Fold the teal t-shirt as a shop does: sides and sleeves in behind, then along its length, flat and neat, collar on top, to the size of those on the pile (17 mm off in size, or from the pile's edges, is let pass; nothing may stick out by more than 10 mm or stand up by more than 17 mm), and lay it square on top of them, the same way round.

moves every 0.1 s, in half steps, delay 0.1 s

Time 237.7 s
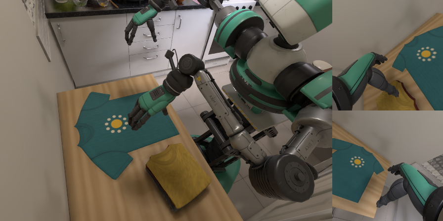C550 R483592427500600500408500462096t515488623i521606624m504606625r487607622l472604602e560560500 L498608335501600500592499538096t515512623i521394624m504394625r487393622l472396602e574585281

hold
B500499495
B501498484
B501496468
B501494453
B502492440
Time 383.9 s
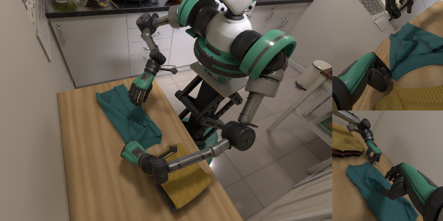C550 R486644383485595471456467416030t515525624i521570625m504571625r487571622l472574609e483607501 L482669332473593526567537436000t521456580i519460621m506456575r490460566l478461559e584628335

R469490528510522494500t500498500i500501500m500499500r500499500
R469492528510522494500i500501500
R469494528509522496500i500501500l500499500
R467496529507522495500t500499501
R465496529508522494500e496482507
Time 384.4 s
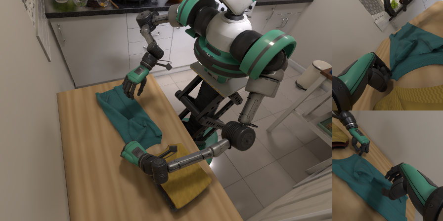C550 R478641391485597482438476425031t515524624i521570625m504570625r487570622l472573609e482604503 L482669332473593526567537436000t521456580i519460621m506456575r490460566l478461559e584628335

R465498529508522494500
R462498531508524494500i500499500
R460498530508524494500
R468498524505518495500
hold
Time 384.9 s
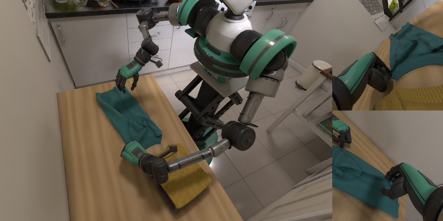C550 R468641400489599491422485439030t515524625i521569625m504570625r487570622l472572609e482600505 L482669332473593526568537436000t521456580i519460621m506456575r490460566l478461559e584628335

R497500503
hold
R500500500500502500500
hold
hold
R480508508503502497500t500503499r500498500l500498500
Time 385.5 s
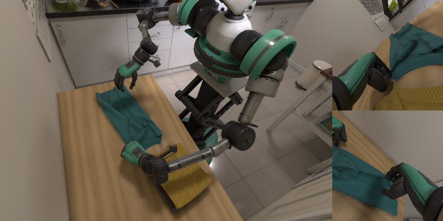C550 R467641401489599491420486441030t515524625i521569625m504570625r487570622l472572609e482600506 L482669332473593526567537436000t521456580i519460621m506456575r490460566l478461559e584628335

R458518515505504495500t500509498i500497499m500498499r500496500l500497500
R449522517506506493500t500501500i500499500m500499500r500497500
R453524516504508493500t501507499i500496500m500498500r500497500l500497500
R456522515503508495500t500498501i500500501
R460522516505506495500t500500501i500497500m500496500r500498500l500497500
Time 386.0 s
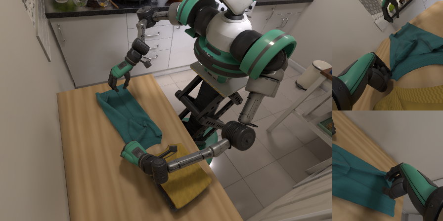C550 R458645405494600495417492444024t515529624i521567625m504569625r488567622l472569609e482599507 L482669332473593526568537436000t521456580i519460621m506456575r490460566l478461559e584628335

R462520514505506495500t500503500m500499500
R462520512503506495500t501513496i500493498m500497499r500498500 Li500501500
R467520511503506495500t500501500i500498500m500497500
R472520508503506495500t500503499i500498500m500499500r500498500l501499500
R476520505503506497500t499494502i500502501m500500501r500499500
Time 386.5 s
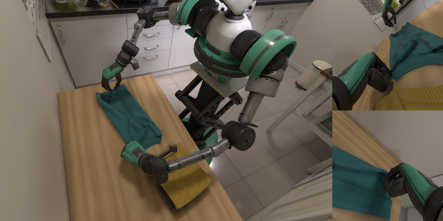C550 R448651409499600499414499449011t516537622i521561624m504564624r488564622l472566609e482599507 L482669332473593525568537436000t521456580i519460621m506456575r490460566l478461559e584628335

R479520503503506497500t500498500i500501500r500499500l500498500 L500504500
R483522504503506497500t500505499i500497500m500498500 Li500500499
R483522502503506497500t500498501i500500501m500499500r500499500 L500502500
R485520501503506497500t500503499i500498499m500499499 Li500498501
R487520501501506496500t500497501i500499500m500498500
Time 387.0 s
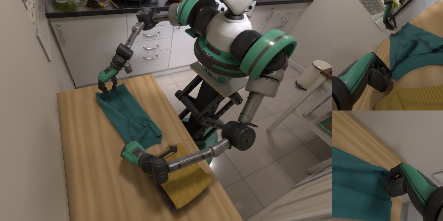C550 R443657410503600502411503454011t515536623i521561625m504563625r488562622l472564609e482601505 L482669332473593525568537436000t521456580i519460621m506456575r490460566l478461559e584628335

R487520501501506496500t500501500i500498500m500499500e496500491 Li500499501
R490518500500506498500t500505499i500496500m500498500
R492516498500504498500t500498500i500501500m500499500
R494516501t500497501
R496514499 Li499498500
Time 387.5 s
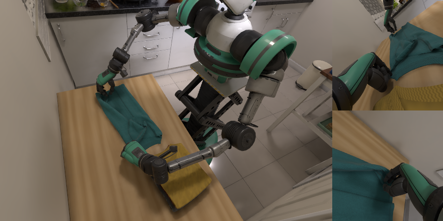C550 R440662410506600503409506458008t515537623i521558625m504561625r488562622l472564609e481602503 L482669331473593525568537436000t521456580i519459622m506456575r490460566l478461559e584628335

R498512500t500498501
R498510500 Li499498501
R498508500
R498508500
R500506498 Li499500500
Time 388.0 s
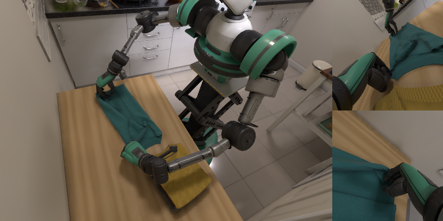C550 R439665410506600503409507458014t515533625i521561625m504561625r488562622l472564609e481603502 L482669331473593525568537436000t521456580i518458622m506456575r490460566l478461559e584628335

R500504498
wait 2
Li500499500
hold
R500500500
R500502500
hold
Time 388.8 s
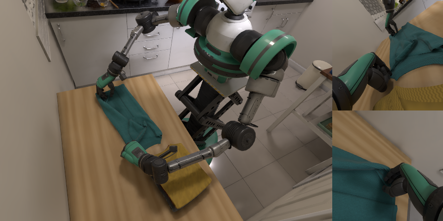C550 R439666410506600503409507458014t515533625i521561625m504561625r488562622l472564609e482604502 L482669331473593525568537436000t521456580i518458622m506456575r490460566l478461559e584628335

R500502500
R500502500 Li500501500
R500502500
R500502500 Li500502499
R500502500
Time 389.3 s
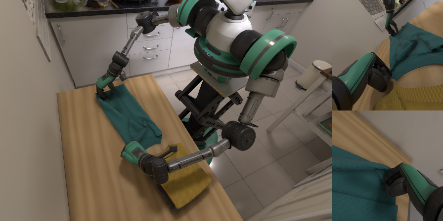C550 R439667410506600503409507458014t515533625i521561625m504561625r488562622l472564609e482604502 L482669332473593525568537436000t521456580i518459622m506456575r490460566l478461559e584628335

R500502500
R500502500
R500502500
R500502500
R501502504502496500500
R502502509502490498500 Li500502499
